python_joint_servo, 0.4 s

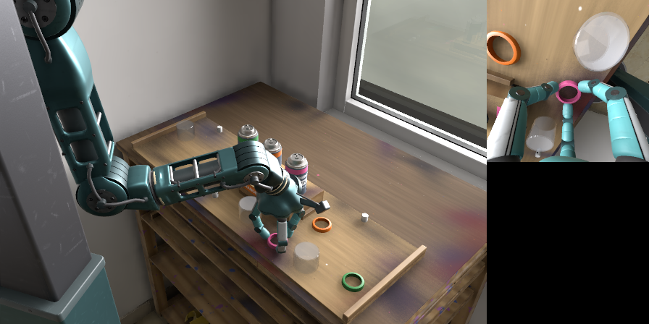R joints 64 -2 105 19 -67 151, 260 -299 27, 0 0 -100, -80 60 0, 38, tips 0 -26 152, 24 14 152, -25 14 152. Torso joints 754. Base. Camera -454 -481 769, 76 27 -59, 32 -95 -2
arm.servo_j([1.123, -0.040, 1.827, 0.326, -1.167, 2.630])
arm.gripper.move(0.038)
arm.move_thumb(0.000, -0.026, 0.152)
arm.move_index(0.024, 0.014, 0.152)
arm.move_middle(-0.025, 0.014, 0.152)
torso.move(0.754)
base.move(0.000, 0.000, 0.000)

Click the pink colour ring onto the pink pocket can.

arm.servo_j([1.104, -0.049, 2.036, 0.308, -1.286, 2.685])
arm.gripper.move(0.023)
arm.move_thumb(0.000, -0.020, 0.150)
arm.move_index(0.015, 0.010, 0.149)
arm.move_middle(-0.017, 0.010, 0.149)
